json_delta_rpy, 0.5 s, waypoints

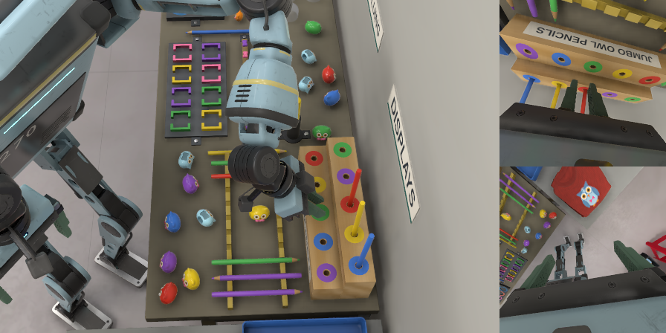R 370 -224 397, 0 0 -100, 0 -100 0, 110. L 606 219 120, 51 36 -78, -59 81 -1, 21. Camera 810 -339 1206, -29 44 -85, 83 56 0

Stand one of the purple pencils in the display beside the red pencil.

{"right": {"position": {"x": 0.2, "y": 0.0, "z": -0.1}, "rotation": {"roll": 0.0, "pitch": 0.0, "yaw": -0.1}}, "left": {"position": {"x": -20.3, "y": -79.9, "z": -37.6}, "rotation": {"roll": -21.7, "pitch": 27.2, "yaw": -5.5}}}
